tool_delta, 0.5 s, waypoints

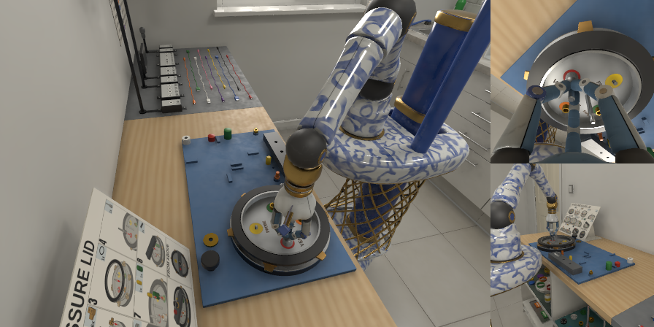R 122 556 404, 0 100 -1, -61 1 80, 4, tips 0 -10 146, 8 0 145, -7 9 146. Base. Camera 639, 2 64 76, 100 -3 0

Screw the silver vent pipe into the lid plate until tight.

R500501499500500511505t500497500i503502500m497502500 B500500500
